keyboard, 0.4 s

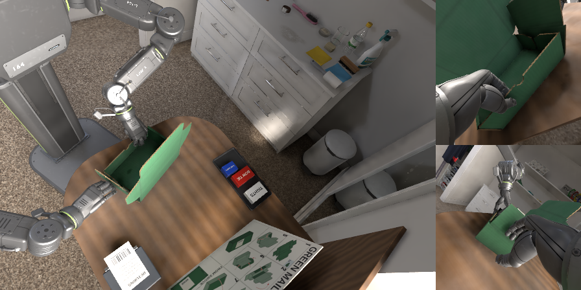R -194 810 238, 24 89 39, 46 -46 76, 42, tips 12 12 105, 18 67 106, 3 66 105, -11 67 102, -23 69 92. L -128 837 445, 0 100 -1, -72 1 69, 0, tips 14 -34 104, 18 -44 106, 4 -42 103, -11 -38 102, -23 -39 92. Base. Camera 888, 19 86 48, 98 -22 0

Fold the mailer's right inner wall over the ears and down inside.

R> d27 f2 w29 i4 l2 middle 0 1 0
